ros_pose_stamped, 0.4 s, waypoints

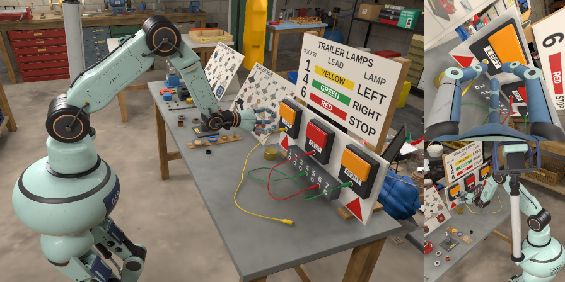R 644 259 1005, 92 34 -21, 40 -78 48, 29, tips 0 -23 146, 20 11 146, -20 12 147. Base. Camera 430 -835 1545, -2 87 -50, 100 2 1
pose: {position: {x: 0.6437, y: 0.2589, z: 1.0050}, orientation: {x: 0.704, y: 0.329, z: 0.628, w: 0.050}}
gripper: {position: 0.0294}
thumb: {thumb_x: 0.0000, thumb_y: -0.0225, thumb_z: 0.1462}
index: {index_x: 0.0198, index_y: 0.0113, index_z: 0.1461}
middle: {middle_x: -0.0196, middle_y: 0.0116, middle_z: 0.1467}
base: {forward: 0.0000, left: 0.0000, turn_left: 0.000}

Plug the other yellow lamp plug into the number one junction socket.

pose: {position: {x: 0.6389, y: 0.2551, z: 1.0041}, orientation: {x: 0.707, y: 0.326, z: 0.626, w: 0.052}}
gripper: {position: 0.0289}
thumb: {thumb_x: 0.0000, thumb_y: -0.0224, thumb_z: 0.1462}
index: {index_x: 0.0189, index_y: 0.0108, index_z: 0.1461}
middle: {middle_x: -0.0182, middle_y: 0.0106, middle_z: 0.1462}
